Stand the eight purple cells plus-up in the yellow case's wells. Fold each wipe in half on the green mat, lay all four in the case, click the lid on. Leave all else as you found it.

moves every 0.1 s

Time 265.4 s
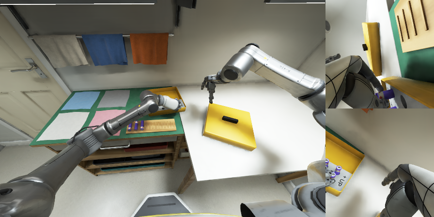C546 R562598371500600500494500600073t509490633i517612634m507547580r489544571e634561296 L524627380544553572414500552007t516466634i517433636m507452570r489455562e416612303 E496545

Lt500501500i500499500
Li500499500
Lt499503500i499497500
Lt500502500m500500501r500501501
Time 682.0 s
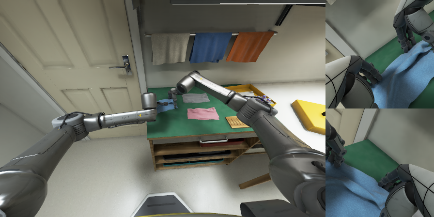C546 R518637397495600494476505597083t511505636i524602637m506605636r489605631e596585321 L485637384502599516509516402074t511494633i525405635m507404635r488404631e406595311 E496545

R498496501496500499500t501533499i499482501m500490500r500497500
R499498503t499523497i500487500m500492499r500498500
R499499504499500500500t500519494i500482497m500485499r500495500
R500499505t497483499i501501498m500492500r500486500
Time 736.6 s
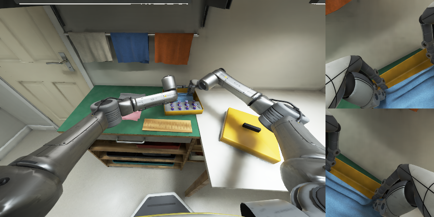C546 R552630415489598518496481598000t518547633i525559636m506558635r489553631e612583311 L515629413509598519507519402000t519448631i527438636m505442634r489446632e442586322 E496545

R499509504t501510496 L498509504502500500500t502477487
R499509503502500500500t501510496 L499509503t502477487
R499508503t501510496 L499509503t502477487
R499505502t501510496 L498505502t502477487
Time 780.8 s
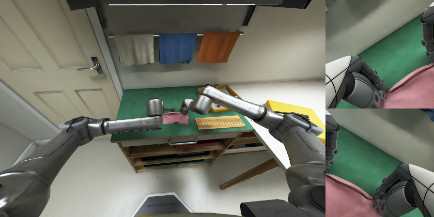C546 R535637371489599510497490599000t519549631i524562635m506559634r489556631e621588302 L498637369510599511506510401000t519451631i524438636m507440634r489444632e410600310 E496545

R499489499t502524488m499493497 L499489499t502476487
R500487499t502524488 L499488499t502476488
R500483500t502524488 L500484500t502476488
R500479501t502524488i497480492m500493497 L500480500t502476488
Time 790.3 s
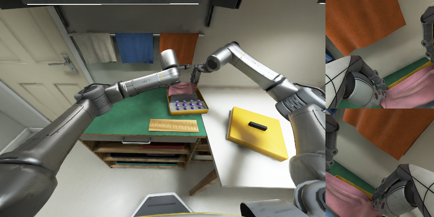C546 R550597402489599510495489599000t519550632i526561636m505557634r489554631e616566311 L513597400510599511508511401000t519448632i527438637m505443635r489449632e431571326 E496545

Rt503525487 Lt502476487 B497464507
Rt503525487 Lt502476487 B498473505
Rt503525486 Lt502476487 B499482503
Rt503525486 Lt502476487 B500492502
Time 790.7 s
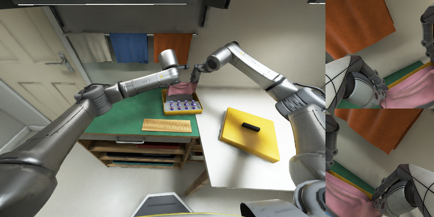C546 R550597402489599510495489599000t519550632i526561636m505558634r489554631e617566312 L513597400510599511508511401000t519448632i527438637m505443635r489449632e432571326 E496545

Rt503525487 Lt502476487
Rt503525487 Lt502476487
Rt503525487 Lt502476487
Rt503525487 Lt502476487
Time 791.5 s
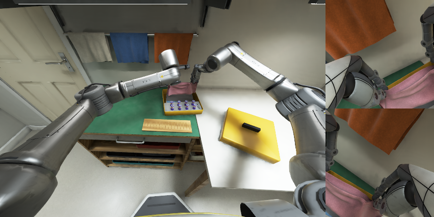C546 R551597402489599510495489599000t519550632i526561636m505558634r489554631e619566311 L513597400510599511508511401000t519448632i527438637m505443635r489449632e434571326 E496545

Rt503525487 Lt502476487
Rt503525486 Lt502476487
R500501499t503525486 L499501499t502476487
R500506498t503525486 L500506498t502476487
R500513498501500500500t503525487 L501514498501500500500t502476487
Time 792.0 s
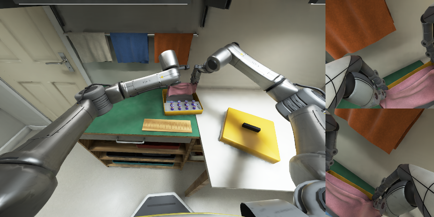C546 R551599402489599510495489599000t519550632i526561636m505558634r489554631e619567311 L513599400510599511508510401000t519448632i527438637m505443635r489449632e434572326 E496545

R501521498t503525487 L501521498t502476487
R501524497501501500500t503525487 L501523498501500500500t502476487
R501522497501501500500t503525486 L500522497501500500500t502476487
R500519497t503525486 L500519497t502476487
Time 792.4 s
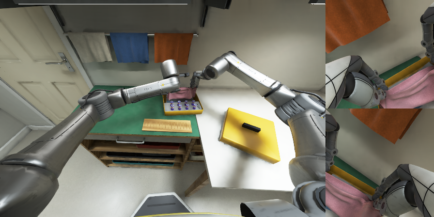C546 R551608402489599511496488599000t519550632i526561636m505558634r489554631e620571309 L514608399509599512508512401000t519448632i527438637m505443635r489449632e434578324 E496545

R499518496t503525486 L499518497t502476487
R499516499t503525487 L499516499t502476487
R499512505501500500500t503525487 L499513504501500500500t502476487
R499509509502500500500t503525487 L499509509502500500500t502476487e504501500
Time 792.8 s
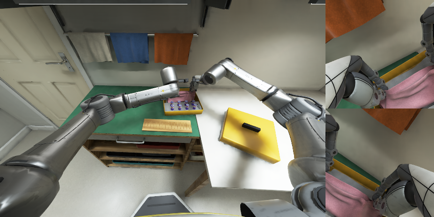C546 R551615402489599512496487599000t519550632i526561636m505558634r489554631e620575309 L514615400509599513508512401000t519448632i527438637m505443635r489449632e435582323 E496545

R498506512t503525486 L498506512502500500500t502476487e505498501
R498505513502500500500t503525486 L497504513503500500500t502476487
R498504513503500500500t503525486 L498505513t502476487
R499506512503500500500t503525487 L498507512503500500500t502476487
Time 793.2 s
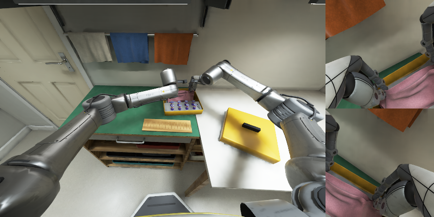C546 R551618408489598515496485599000t519550632i526561636m505558634r489554631e617576310 L514618406509598516508515401000t519448632i527438637m505443635r489449632e436582323 E496545

R499507512503500500500t503525487 L498507512t502476487
R498509511503500500500t503525487 L498509511503500500500t502476487
R498509510t503525486 L498509510t502476487
R499509509502500500500t503525486 L498509509503500500500t502476487
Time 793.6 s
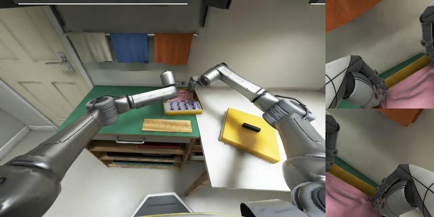C546 R551622413489598517496482598000t519550632i526561636m505558634r489554631e614579312 L514622411509598519507518402000t519448632i527438637m505443635r489449632e439583323 E496545

R498509508503500500500t503525486 L498509508t502476487
R499510507t503525486 L498510507502500500500t502476487
R499510507502500500500t503525487 L499510506502500500500t502476487
R499509506502500500500t503525487 L499509506503500499500t502476487
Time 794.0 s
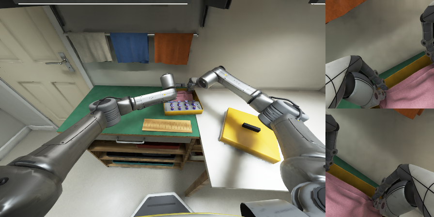C546 R551626417488597520495479598000t519550632i526561636m505557634r489554631e612581313 L513626415508597521507521402000t519448632i527438637m505443635r489449632e441585322 E496545

R498509505502500500500t503525486e492509502 L498509505t502476487
R499508504t503525486e492509502 L499508504t502476487
R499507503t503525486 L499508503t502476487
R499505502t503525486 L499506501t502476487
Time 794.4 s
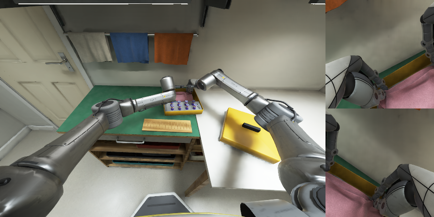C546 R551630420488597521495478597000t519550632i526561636m505557634r489554631e610584313 L513630417509597523507522403000t519448632i527438637m505443635r489449632e443587321 E496545

Rt503525487 Lt502476487
Rt503525487 L499500499t502476487
Rt503525486 Lt502476487
Rt503525486 Lt502476487
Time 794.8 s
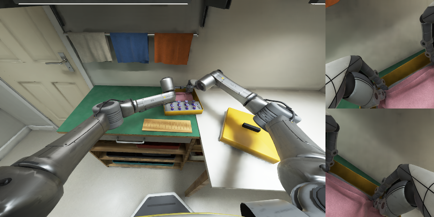C546 R550631420488597522495478597000t519550632i526561636m505557634r489554631e609584313 L513631418509597523507522403000t519448632i527438637m505443635r489449632e443587321 E496545

Rt503525486 Lt502476487
R499499499t503525486 Lt502476487
Rt503525487 Lt502476487
R499499499t503525487 L499499499t502476487
Rt502519490i496483493m501494497r500501500 Lt501481491i495520492m501507497r500498500
R499498498t500506498i498491497m501498500r500504500 L499498498t500494498i496512495m501503499r500495500
R499498497t498491502i499501499m501505501r500508500 Lt498510502i497502498m501496500r500492500
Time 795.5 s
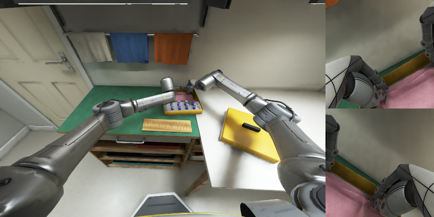C546 R550631420488597522495478597000t518549632i526561636m506558635r489557631e609584313 L513631417509597523507522403000t519449632i527437637m506443635r489445632e443587321 E496545

R499497497i499499499m500502501r500505500 L499497497t498509502i498504498m500499500r500495500
R499497497t498488502i499503500m500506501r500506500 Lt498513502i498502498m500496500r500494500
R499497497t499495501i500501500m500502500r500502500 L500497497t499508502r500497500
R499498497t499495500i500504500m500504500r500505500 Lt499506500i500495500m500495500r500494500
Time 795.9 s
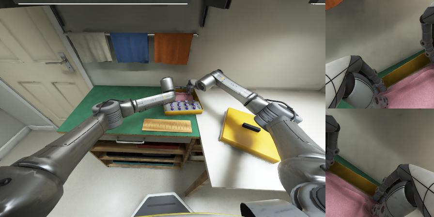C546 R550631419488597522495478597008t516538634i525562635m507563635r489563631e610584313 L513631417509597523507522403007t516462635i524439635m506439635r489439632e443587321 E496545

R499498498t499494500i500507500m500506500r500507500 L499498497t499506500i501492500m500493500r500493500
R499498498t499493500i500508500m500507500r500508500 L499498497t499507500i501491501m500491501r500491500
Rm500505500 L499498498
R499494498 L499494499m500497500
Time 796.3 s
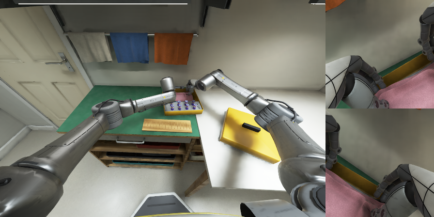C546 R550630419488597522495478597023t515531634i525570635m507570635r489571631e610584313 L513630417509597523508522403023t515469634i525430636m506429636r489429632e442587321 E496545

R499489499 L499489499e501492503
R499482499 L499483498e500488505
R499478499 L500478498
R499475499 L499475499
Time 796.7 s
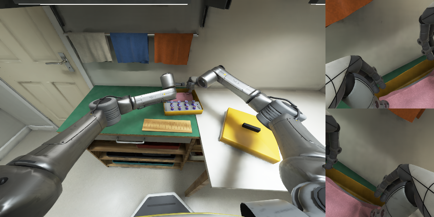C546 R550623419488597522495478597023t515531634i525570635m507570635r489571631e611581313 L514623416509597523508523403023t515469635i525430636m506429635r489429632e441584322 E496545

R499475498 L499475499
R499476496498500500500 L499476496498500500500
R499477493496500500500 L500477493496500500500
R499481491494500499500 L500481491494500500500
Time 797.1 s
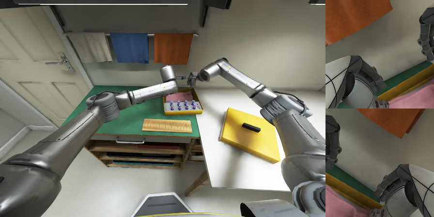C546 R550614417488598518496481598023t515531634i525570635m507570635r489572631e612576314 L514614415509598520508519402023t515469635i525430636m506429635r489429632e440579324 E496545

R500485491494500499500 L499485491494500500500
R500491493 L499491493496500500500
L499496497
R499498499499500500500
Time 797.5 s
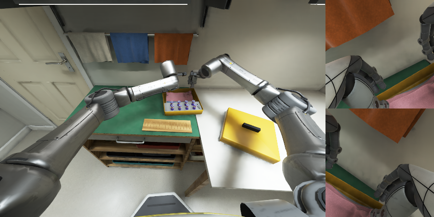C546 R551611415489598514495485599023t515531634i525570635m507570635r489572631e612573315 L514611413509598515508514401023t515469635i525430636m506429635r489429632e440576325 E496545

hold
hold
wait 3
L499498498
hold
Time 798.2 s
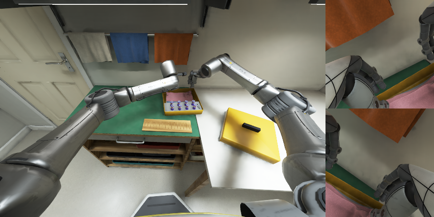C546 R551611415489599513495486599023t515531634i525570635m507570635r489572631e612573315 L514611413509598515508514401023t515469635i525430636m506429635r489429632e440576325 E496545

hold
hold
R503499494500501500500m500501500 L495499497500501500500
R507498489499502499500t500499500i500501500r500501500e505502496 L491499495500502500500
R513497483498504499500m500501500e510502492 L486499492501504500500
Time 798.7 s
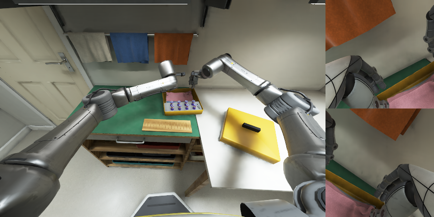C546 R552611412490599513497487599024t515530634i525571635m507571635r489572631e614573314 L512611412509598515506514401023t515469635i525430636m506429635r489429632e438576325 E496545

R517496478498505498500t500498500i500502501m500501500r500501500 L483499490501506500500
R523496473497507498500i500502500m500502500r500501500 L478498488501507499500e469503496
R527496469496508497500r500501500 L474499486501508499500e463503494
R530496465495508497500t500498500i500502500m500502500r500502500 L470499484501509500500
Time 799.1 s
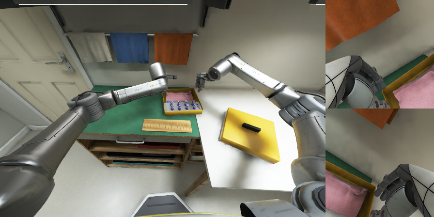C546 R563610401494599510507491599028t515529634i525573635m507573635r489573631e622570307 L502611407511598516495517402023t515469635i525430636m506429635r489429632e424578323 E496545

R530496464494508497500i500501500 L467500483501510500500
R531496463494509497500t500497500i500502500m500502500r500503500 L466499482501511499500
R531497463495509497500t500499500i500501500r500501500 L466501481501511499500
R532497463496508498500t500497500i500503500m500503500r500503500 L466501481501511499500
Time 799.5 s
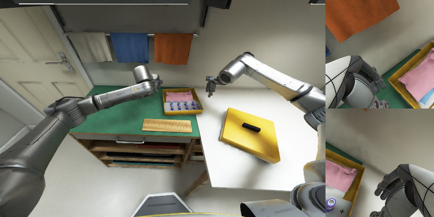C546 R576609386498600504519496598032t515526634i525575635m507575635r489576631e633565298 L489611400514598517481519404023t515469635i525430636m506429635r489429632e406581317 E496545

R532499463496508498500t500499500i500501500m500501500r500501500 L466503481501511499500e458498481
R532500463497508499500t500497500i500503500m500502500r500503500 L466504480501511499500
R532501463497507499500t500499500i500501500r500501500 L466505480501511499500
R532502463498507499500t500497500i500503500m500503500r500502500 L467505479502511499500
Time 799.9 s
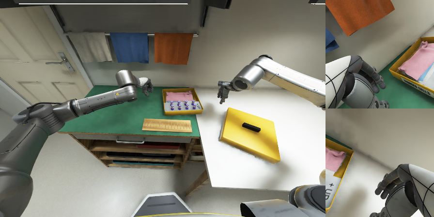C546 R590610371500600501529499596037t514524634i525578635m507578635r489578631e642559284 L476613392517597517466522408023t515469635i525430636m506429635r489429632e389580308 E496545

R532503462499507500500t500499500i500501500m500501500 L467506479502511499500
R532503462499506500500t500497500i500502500m500502500r500502500 L468506479501511499500
R531503462499506500500t500499500 L468506479501511499500
R531503463499506500500t500497500i500503500m500503500r500502500 L468507480501511499500
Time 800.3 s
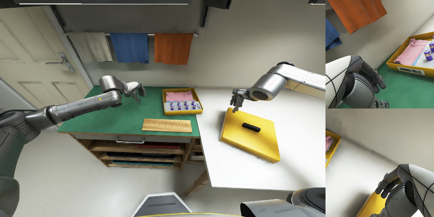C546 R603611356500600501538499592042t514522634i525580635m507580636r489580631e649548268 L463616384521596516452525416023t515469635i525430636m506429635r489429632e374578297 E496545

R531503463499506500500t500499500i500501500m500501500 L468507480501511499500
R531503464499506500500t500497500i500502500m500502500r500502500 L470506482501510499500
R530503466500506500500t500499500 L473505484501508499500
R525502470500505500500t500498500i500502500m500502500r500502500 L478504486500507499500e485480486
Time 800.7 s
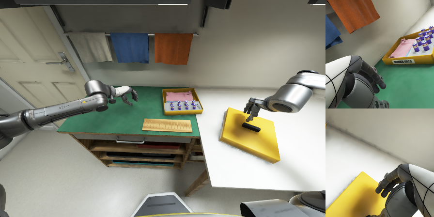C546 R616613342500600501546499589046t513520634i525582635m507582636r489583631e651531253 L452619377524596516442527423023t515469635i525430636m506429635r489429632e364572288 E496545

R521501475499505500500 L482504488500506499500
R516501481t500498500i500501500 L486502491500505499500
R511501486500502499500r500501500 L490502493
R506500492500501499500 L495500497500502500500
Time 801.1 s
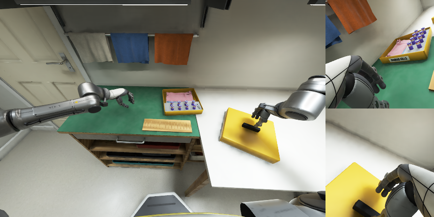C546 R622614335500600501549499587049t513518634i525583635m507583636r489584631e648521247 L447620374526596514438528427023t515469635i525430636m506429635r489429632e360567283 E496545

L498500498
R500499499 L499499499500500500500
hold
hold
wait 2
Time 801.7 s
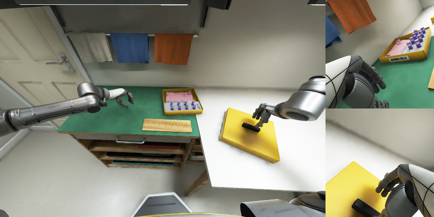C546 R622614335500600500549500587049t513518634i525583635m507583636r489584631e648520247 L446620374526596514437528427023t515469635i525430636m506429635r489429632e360566283 E496545

L500500499
L501500499
hold
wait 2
R499503499t500503500i500499500m500499500r500498500
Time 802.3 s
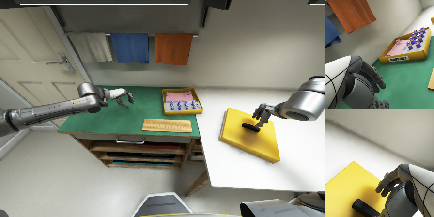C546 R622614335500600500549500587049t513518634i525583635m507583636r489584631e648520246 L447620374526596514437528427023t515469635i525430636m506429635r489429632e360567283 E496545

R499508498t501508499i500496500m500497499r500496500
R498514498t500503500i500497500m500496500r500497500
R498516498t500504500i500498500m500498500r500496500
R498515498t501513498i499492499m500495499
